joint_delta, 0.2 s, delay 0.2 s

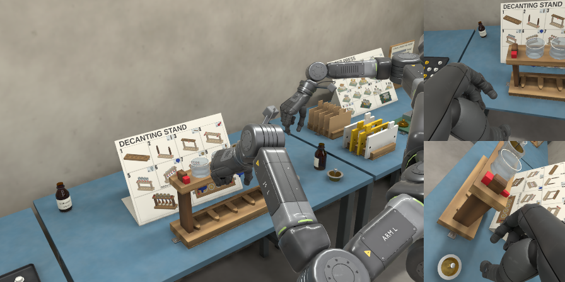R joints 99 74 -100 98 115 -58 -40, 454 -329 227, 0 1 -100, 55 84 1, 17, tips 15 24 124, 15 69 126, 6 44 74, -10 40 66, -22 39 59. L joints 70 69 -45 120 82 -74 57, 439 232 348, 0 -42 -91, -100 0 0, 26, tips 15 -18 124, 15 -75 126, 6 -43 74, -10 -41 66, -22 -39 59. Torso joints 338. Base. Camera 72 1050 910, 41 -79 -45, -90 -44 -4

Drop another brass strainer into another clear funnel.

R415475437468522618395499t500500500i500499500m500500500r500500499l500500500 L502499501499501498500499t500500500i501500500m500500500r500500500l500500500 T499 B500500500
